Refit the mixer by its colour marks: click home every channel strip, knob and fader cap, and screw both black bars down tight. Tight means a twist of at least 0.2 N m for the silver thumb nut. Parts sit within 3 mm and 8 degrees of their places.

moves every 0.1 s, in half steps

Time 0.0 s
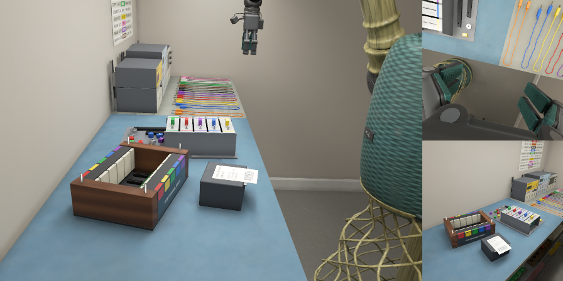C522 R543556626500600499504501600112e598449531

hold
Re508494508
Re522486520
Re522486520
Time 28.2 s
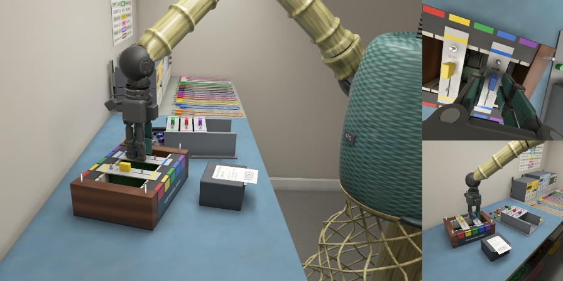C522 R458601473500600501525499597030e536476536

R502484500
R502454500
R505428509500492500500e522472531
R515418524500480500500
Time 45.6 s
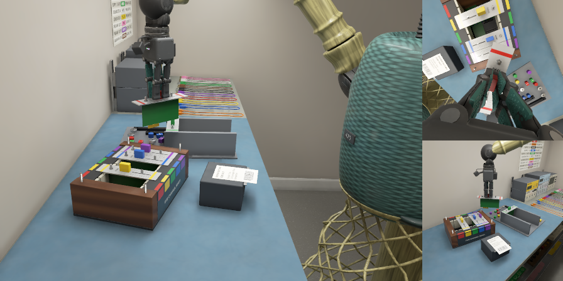C522 R467566492502600501439500579011e549464566

R465500400498554502500
R467500399498552502500
R465500402500552502500e482518395
R465500402500552500500
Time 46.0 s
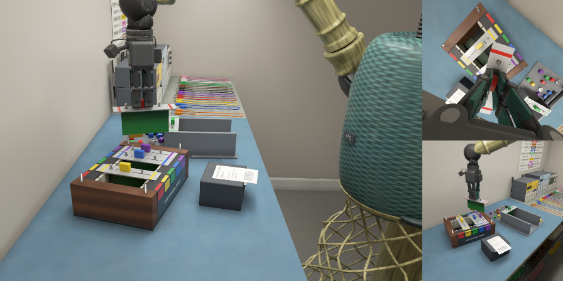C522 R460566470501600501475500597011e545466542

R465508402500552500500
R467518403500552502500
R470538413500546502500
R477560430498536502500
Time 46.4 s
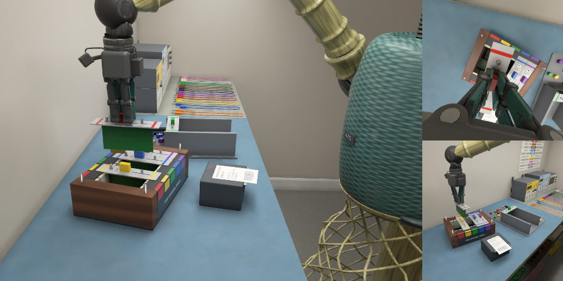C522 R453570449502600501512499599011e541474519

R482568456498526502500
R491560481500514500500
R497540494
R500518500
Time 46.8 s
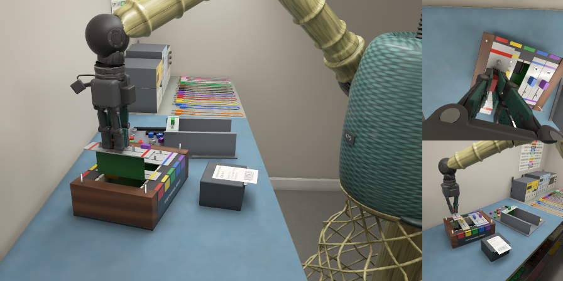C522 R450583442502600501524499597011e538481511

hold
hold
hold
R500510502e493504507
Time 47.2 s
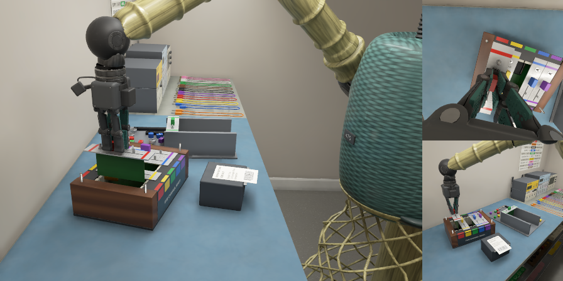C522 R450583442501600501524499597011e538481511

R500522502
R500530500
R500532500
R500534500
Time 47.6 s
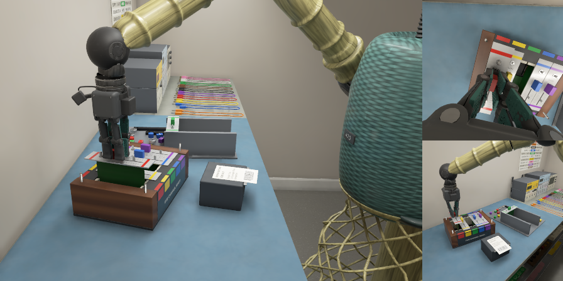C522 R450589443502600501524499597011e536484511

R500536500
R500538500
R502536500
R502530500
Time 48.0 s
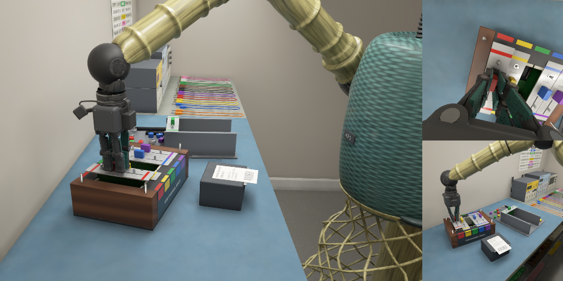C522 R450598443502600501524499597011e534487510

R502524500
R500518500
R500518500
R502516500498500500500
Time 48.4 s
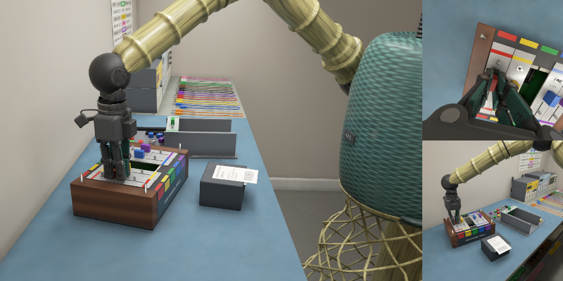C522 R450602443501600501524499597011e533488509

R502522500
R500530500
R500536500
R502538500
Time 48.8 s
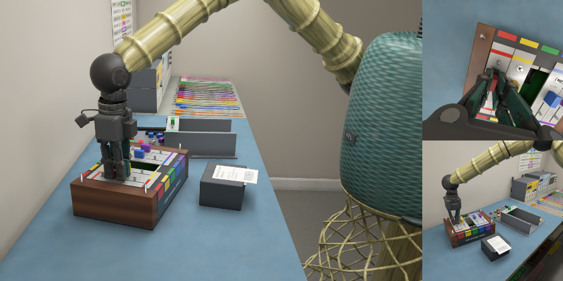C522 R450602443501600500524500597011e532489509

R502536500
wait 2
R502526500
R502516500
R502506500
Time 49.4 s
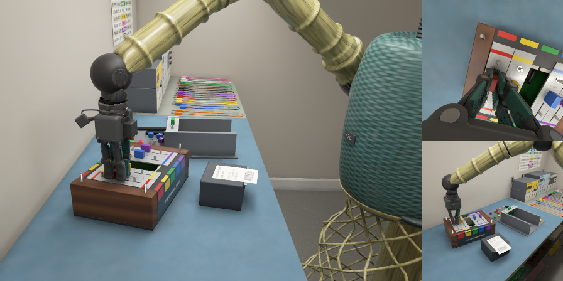C522 R450602443500600500524500597011e533488509

R502496500
R502494500
hold
hold
R502494500502500498519
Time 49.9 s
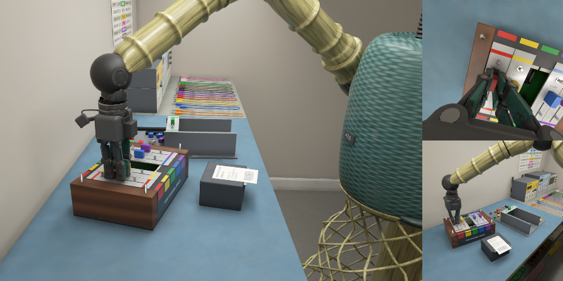C522 R450602443501600500524500597011e533488509

Re495504505
hold
R500500500500500500500
R500486498
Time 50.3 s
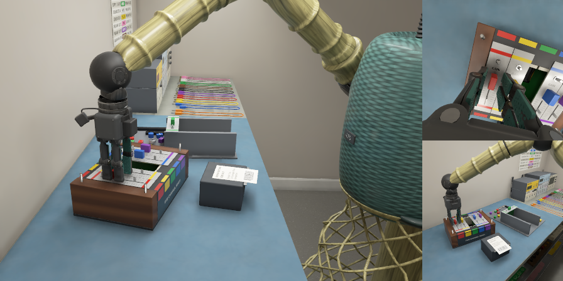C522 R450601443501600500525500597030e533488510

R500454498
R504428514500492500500
R509418537500480500500
R515436567500466500500
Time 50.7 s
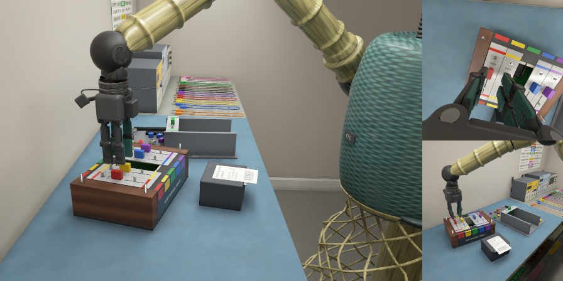C522 R451588446501600500518499598030e537481514

R520466590500454500500e509458598
R524492604500446498500
R524500610500442498500
R526500610500442500500
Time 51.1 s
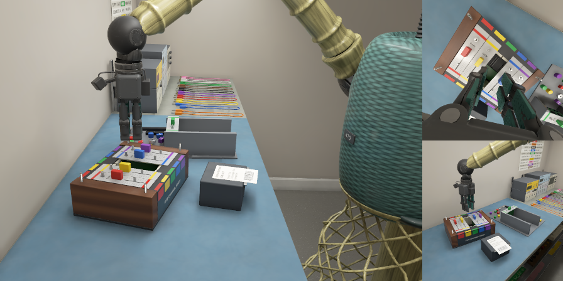C522 R455584464501600500485500599030e538473537

R528500607500442500500
R526500606500444500500e509494616
R524500608502444500500e509500618
R524500610502442500500
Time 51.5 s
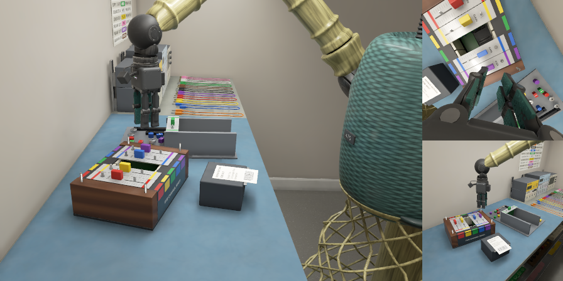C522 R461584491500600500441500581030e541471562

R526500608502442500500
R526504606502444498500
R524506606502444498500e521522614
R524510606502444500500e525528616
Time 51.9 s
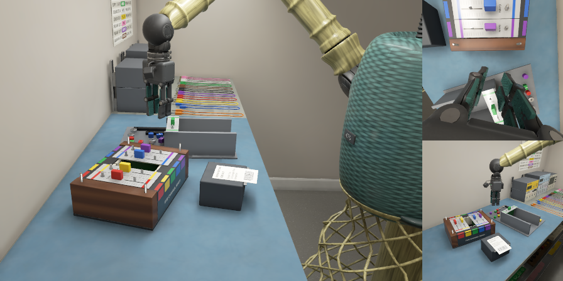C522 R467585514500600500412500548030e546474587

R526512606500444500500
R525518602500444500500
R523528600502446500500
R519536582502456500500
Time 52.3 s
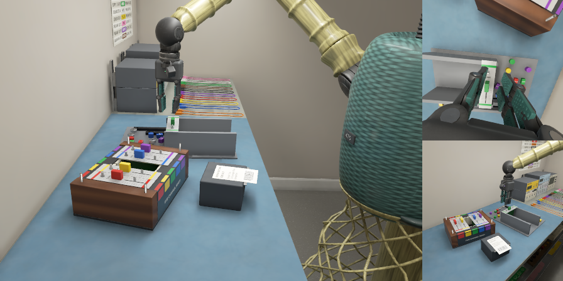C522 R471588534500600499401500513030e552481611

R513542553502472500500e506534550
R505534526502486500500
hold
hold
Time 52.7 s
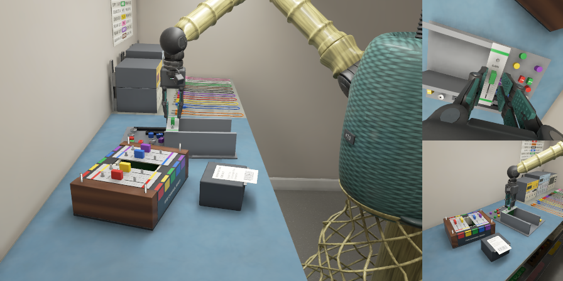C522 R473596544500600500400500494030e553486618

R502498498500500500500
hold
hold
hold
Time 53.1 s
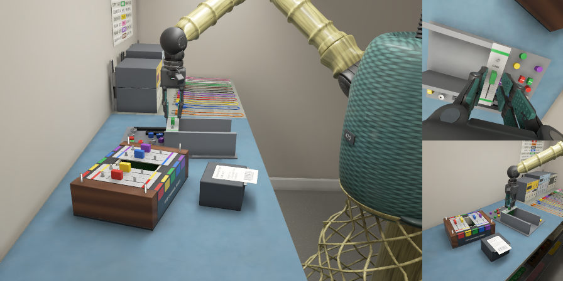C522 R473596544500600500400500494030e553486618

R500512498
R500526498
R500532500
R500528500
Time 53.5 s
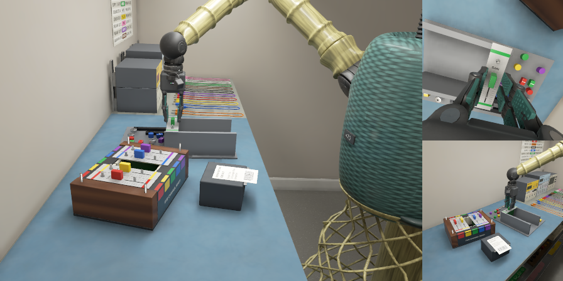C522 R473600544500600500400500494030e551487617

R502516500
R502506498
hold
hold
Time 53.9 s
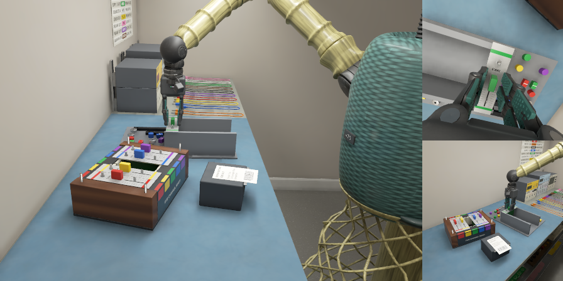C522 R473602544500600500400500494030e551488617

R500498500500500500470
hold
hold
hold
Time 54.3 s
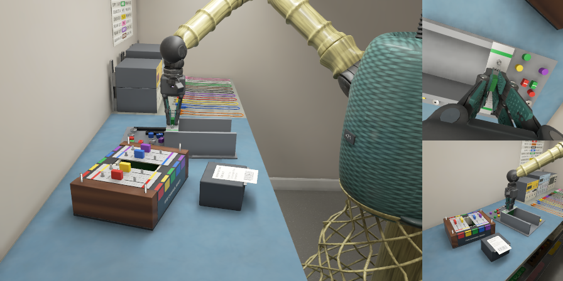C522 R473602544500600500400500494011e551488617

R500494498
R500470498
R502438500e523484509
R502408500e532476510
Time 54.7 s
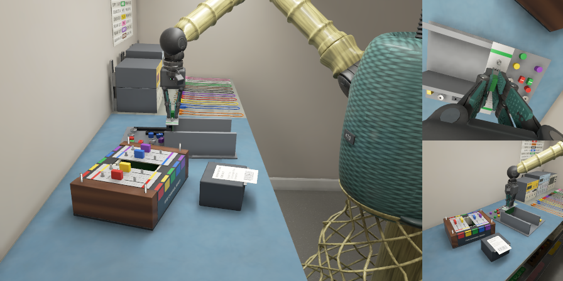C522 R473596544500600500400500494011e553486618

R500394498e535470506
R499392492500504500500e532468496
R496396482500510500500e526466484
R490420455500530500500e506458453
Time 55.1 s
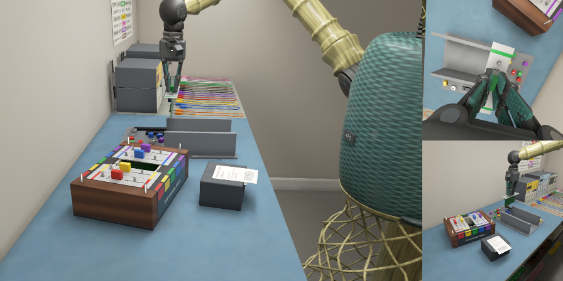C522 R473571542499600500400499500011e560479618

R484450425502548498500e485454419
R478478406502560498500e473456401
R477496402500562500500
R480500406498562502500
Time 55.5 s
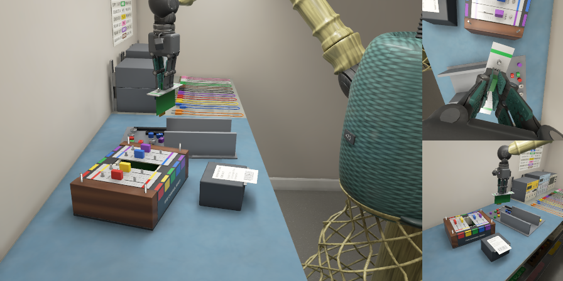C522 R469567525501600501407500538011e556470598

R480500406498564500500
R479498404500564500500e478478394
R479500404500562500500
R480500406500562502500
